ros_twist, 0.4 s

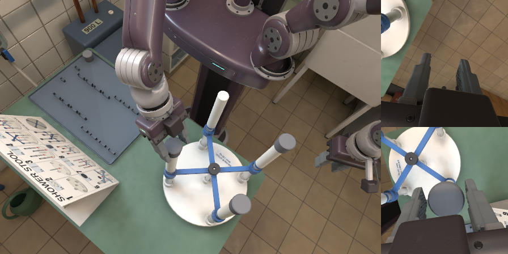R 440 135 408, 5 42 -90, 100 -9 1, 54. L 191 477 334, 0 0 -100, -38 92 0, 36. Base. Camera 617 243 968, -39 -18 -90, -60 79 10

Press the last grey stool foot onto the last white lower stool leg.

right_twist: {linear: {x: 0.001, y: 0.000, z: 0.037}, angular: {x: 0.00, y: 0.00, z: 0.00}}
right_gripper: {position: 0.054}
left_twist: {linear: {x: 0.001, y: -0.001, z: 0.000}, angular: {x: 0.00, y: 0.00, z: 0.00}}
left_gripper: {position: 0.036}
cmd_vel: {linear: {x: 0.000, y: 0.000}, angular: {z: 0.000}}
